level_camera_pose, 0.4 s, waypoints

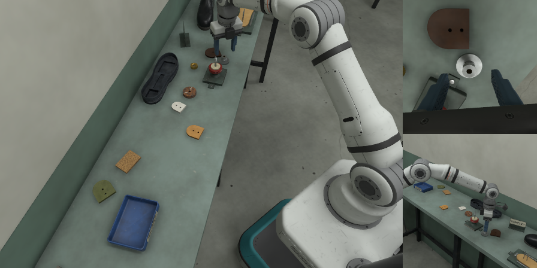R 86 676 875, 1 100 0, 94 -1 33, 60. Camera 736, -1 82 57, 100 1 0
R522669469501600500594499533060

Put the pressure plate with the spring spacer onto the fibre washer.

R521681469501600500594499533058
